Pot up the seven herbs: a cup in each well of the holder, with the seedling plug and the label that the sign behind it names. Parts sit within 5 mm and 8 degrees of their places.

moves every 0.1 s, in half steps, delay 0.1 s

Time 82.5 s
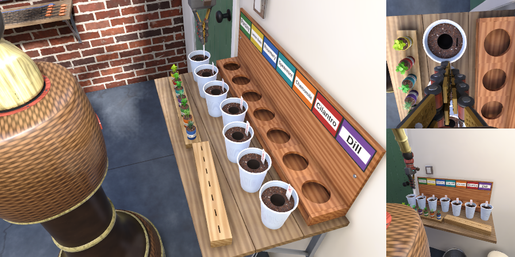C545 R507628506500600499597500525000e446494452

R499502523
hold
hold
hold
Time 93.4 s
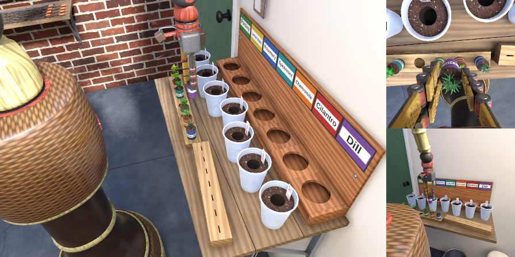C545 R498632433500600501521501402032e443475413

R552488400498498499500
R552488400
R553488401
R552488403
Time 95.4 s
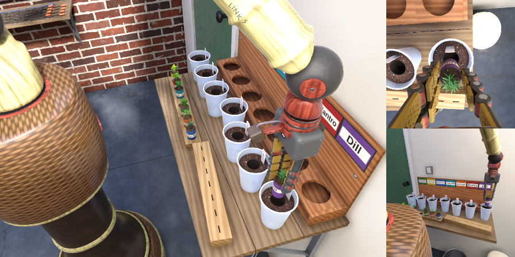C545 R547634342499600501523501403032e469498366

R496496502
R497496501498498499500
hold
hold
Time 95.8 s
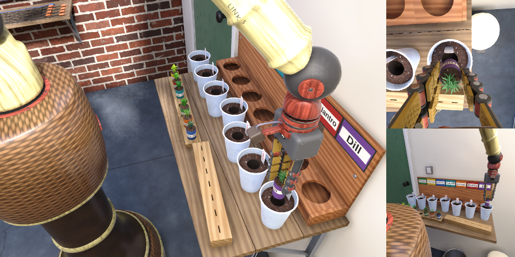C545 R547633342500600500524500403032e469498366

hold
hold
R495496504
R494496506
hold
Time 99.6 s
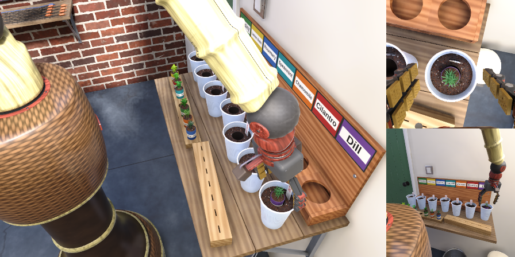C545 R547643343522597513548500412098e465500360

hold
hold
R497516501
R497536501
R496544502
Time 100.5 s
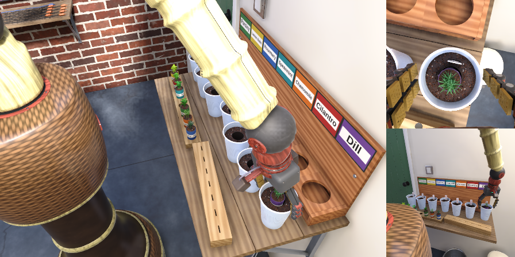C545 R547652343522597513548501412098e468506359

R496494500498500499487
R497496501
hold
R497498501
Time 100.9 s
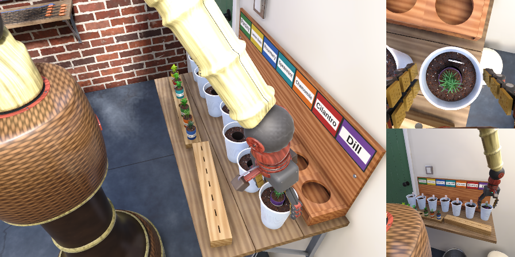C545 R547652343522597512548500412098e468506359

hold
hold
hold
hold
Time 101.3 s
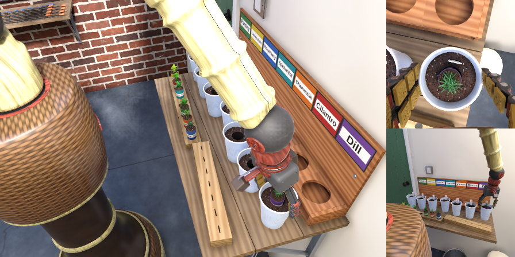C545 R547652343522597512548500412088e468506359

R497496501501500498495
hold
hold
hold
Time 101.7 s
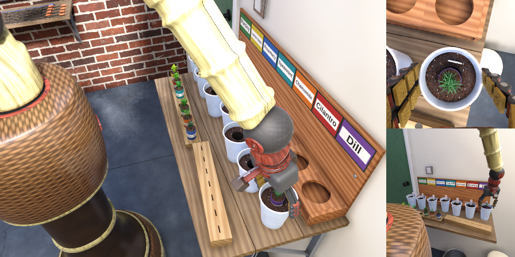C545 R547652343523597512548500412088e467506359

hold
R496496502500500500500
hold
hold
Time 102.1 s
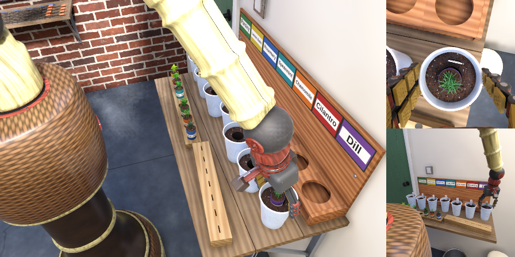C545 R547652343523597512548500412088e467506359

hold
R497478501
R499460502
R511436505
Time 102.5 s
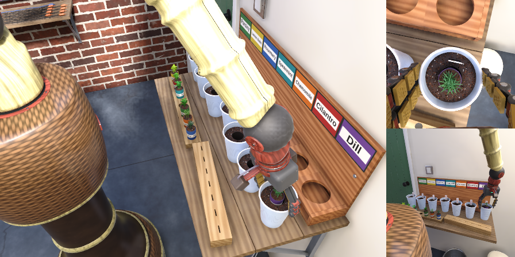C545 R547649343523597512548500412088e466503360

R521424511
R536430518
R546450525500498500500
R562478530
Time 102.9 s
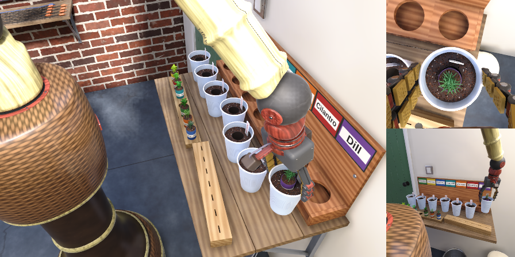C545 R555636346523597513549500413088e466498363

R572494532500498500500
R573504535
R565502532
R545500526
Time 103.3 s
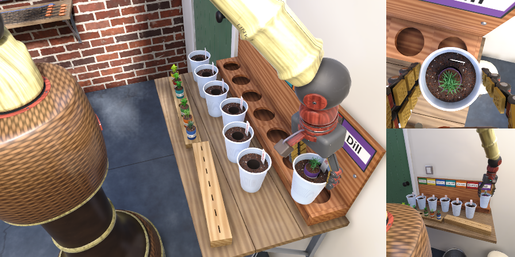C545 R570637353521597513549501413088e474507367

R530496517
R513494509
hold
hold
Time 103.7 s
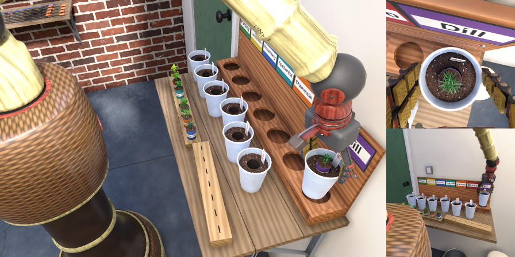C545 R575637355522597513549500413088e476509368

hold
hold
R507512504
R515528507
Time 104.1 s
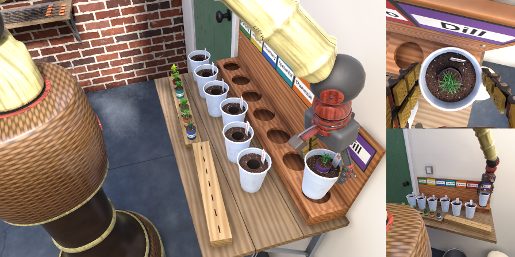C545 R576638355522597513549500413088e477510368

R510544506
R503546502
R496538500
R494524498501500498510
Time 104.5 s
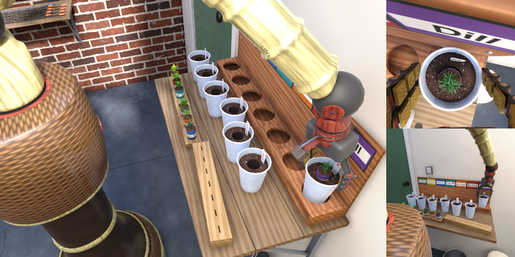C545 R578649356522597513549500413088e480518368

R494508501501500498505
hold
hold
hold
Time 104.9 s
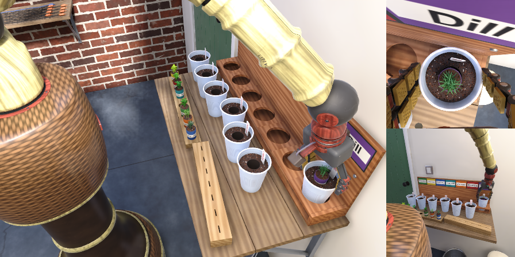C545 R577650356523597513549500413091e481519368

hold
hold
hold
R497474501
R497450501
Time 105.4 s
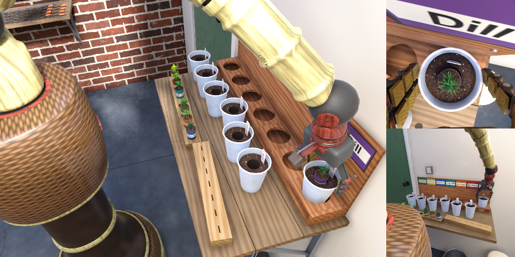C545 R577650356522597513549501413093e480518368

R495424504
R485420512499500502500
R471436534499502502500
R454466558498504503500
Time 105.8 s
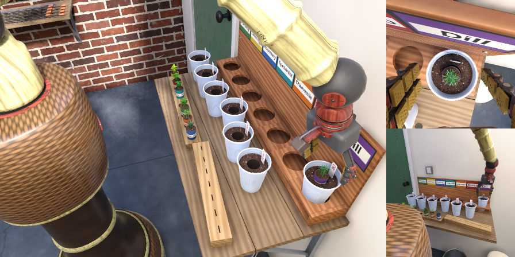C545 R576636357523597513549500413093e476507370

R439488577500504504500
R435494584498506506460
R431498586498506506460
R430500588498506506460
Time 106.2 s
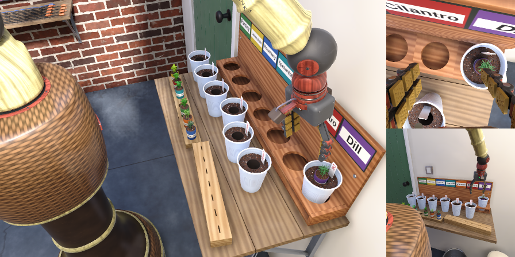C545 R564634374520597510545500411093e470497380

R430500588500504504500
R430502588498504506500
R430500588498506506460
R430500588498506506465
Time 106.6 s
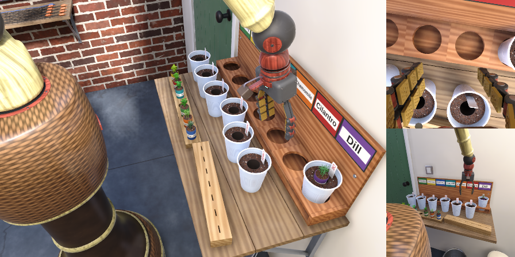C545 R550635392517598508542500409075e464490391

R430500588500506504500
R430502588501506506500
R431504586500504507500
R431504586498504506500
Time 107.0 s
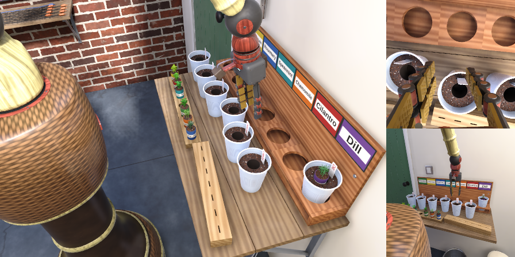C545 R535635411515599507538501407044e458486401

R430508588498506506500
R431508589500506504500
R430510588500506504500
R430508588498506506500
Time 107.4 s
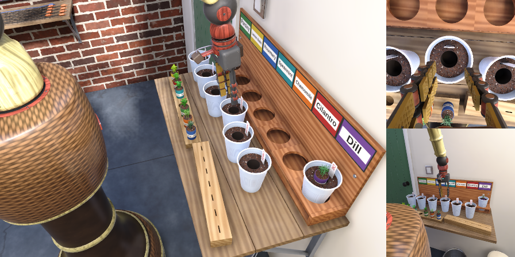C545 R521638430511599504534500406044e454484413

R430508588500506507500
R431510586501504506500
R429510585501504506500
R431510586500506504500
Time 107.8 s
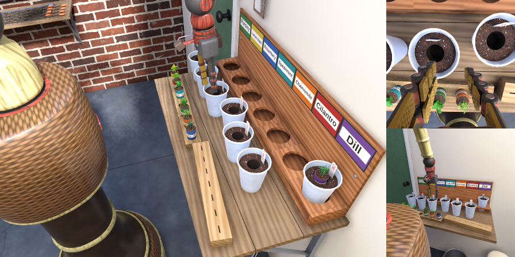C545 R507640449508600503530500405044e448484424

R431508586498506506500
R431510586500506507500
R434514586501506506500
R434518581501504506500
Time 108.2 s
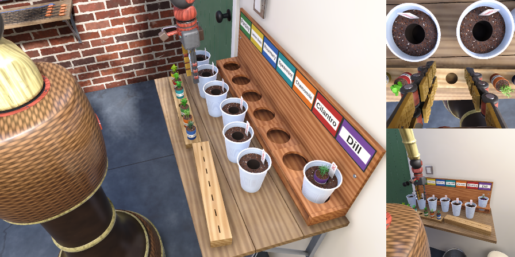C545 R493643468504600501525500403044e443486436

R436520578501504506500
R442522572501506506500
R455518556500504504500
R469512537501502503500
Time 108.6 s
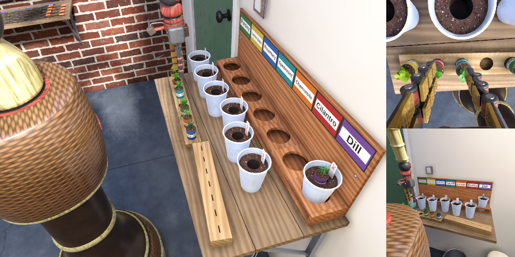C545 R480648484501600500522499402044e439490447

R485504516
R496498502
R500496496502500501500
hold
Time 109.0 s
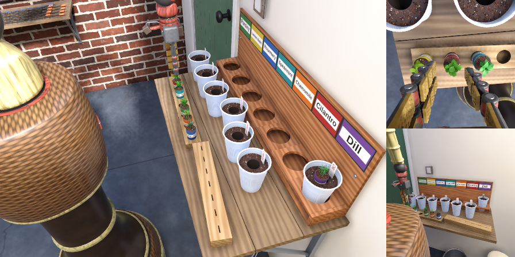C545 R477650488500600500521500402044e438491449

hold
hold
R501496498
R503496495
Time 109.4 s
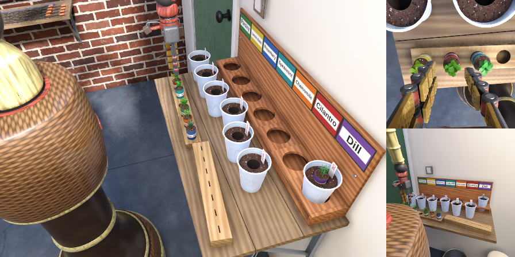C545 R477650488500600500521500402044e438491449

hold
hold
hold
hold
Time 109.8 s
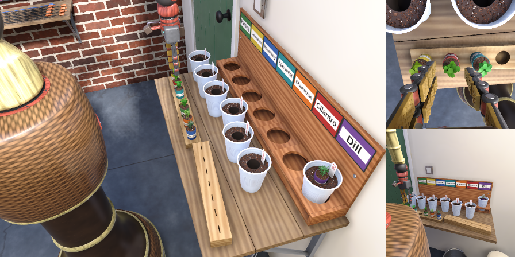C545 R478650488500600500521500402044e439491449

R498514496
R499534494
R499548494
R502546497
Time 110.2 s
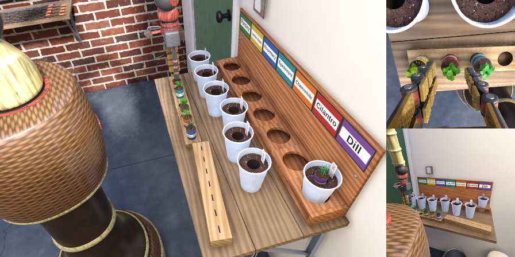C545 R478656487500600500521500402044e441496451

R499538497
R498528496
hold
R498502496
